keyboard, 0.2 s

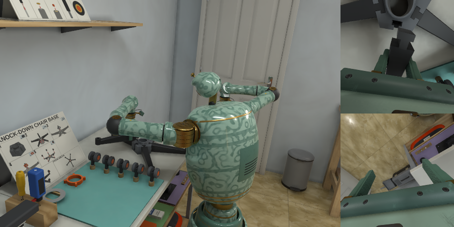R 400 631 1814, 0 100 1, -69 1 -72, 110. L -195 681 1516, 0 100 -2, 49 -1 -87, 36. Base. Camera 791, 2 32 95, 100 -7 0

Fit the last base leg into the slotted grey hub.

L> d1 f21 w10 q3 x10
